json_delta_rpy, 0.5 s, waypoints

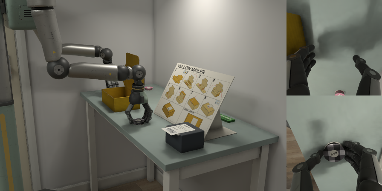R 471 -332 19, 1 0 -100, 99 -11 1, 56, tips 0 -38 145, 23 35 147, 0 36 147, -23 36 147. L 556 192 42, 8 -5 -100, 8 100 -4, 103, tips 0 61 145, 23 -60 147, 0 -60 147, -23 -59 147. Base. Camera -198 -1561 526, 48 84 -27, 87 -49 0

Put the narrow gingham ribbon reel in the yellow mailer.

{"right": {"position": {"x": -0.5, "y": 0.9, "z": 0.3}, "rotation": {"roll": -0.2, "pitch": 0.1, "yaw": 0.8}, "grip": 0.44, "thumb": {"thumb_x": 0.0, "thumb_y": -0.2, "thumb_z": 0.1}, "index": {"index_x": 0.0, "index_y": -9.1, "index_z": 0.1}, "middle": {"middle_x": 0.0, "middle_y": -0.5, "middle_z": -1.0}, "ring": {"ring_x": 0.0, "ring_y": -10.1, "ring_z": 0.1}}, "left": {"position": {"x": 0.4, "y": 0.7, "z": 0.1}, "rotation": {"roll": 0.3, "pitch": -0.7, "yaw": 0.0}, "thumb": {"thumb_x": 0.0, "thumb_y": 0.0, "thumb_z": -0.2}, "index": {"index_x": 0.0, "index_y": -0.4, "index_z": -0.1}, "middle": {"middle_x": 0.0, "middle_y": -0.4, "middle_z": -0.1}, "ring": {"ring_x": 0.0, "ring_y": -0.4, "ring_z": -0.1}}, "base": {"forward": 0.0, "left": 0.3, "turn_left": 0.1}}
